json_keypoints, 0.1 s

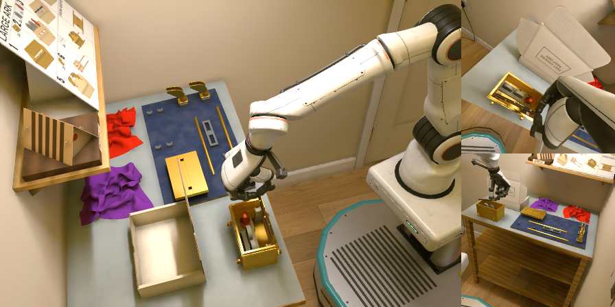R 563 -117 147, -38 3 -92, 87 -32 -37, 0, tips 24 54 154, 26 76 157, 10 64 89, -15 61 80, -31 59 73. Camera 885 507 1136, -25 -61 -76, -89 44 -6
{"arm": {"points": [609.6, -120.9, 258.2, 554.7, -114.1, 151.2, 572.2, -120.4, 143.7], "thumb": [24.3, 53.9, 154.4], "index": [26.3, 75.6, 157.2], "middle": [9.6, 64.1, 89.2], "ring": [-14.8, 61.0, 79.7], "little": [-31.4, 59.3, 72.7]}}

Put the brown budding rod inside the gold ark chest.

{"arm": {"points": [609.8, -122.0, 254.8, 554.8, -114.5, 147.9, 572.2, -120.9, 140.4], "thumb": [25.1, 60.0, 151.5], "index": [27.3, 69.8, 154.1], "middle": [9.6, 64.2, 89.1], "ring": [-15.1, 61.5, 79.4], "little": [-30.8, 59.2, 72.6]}}
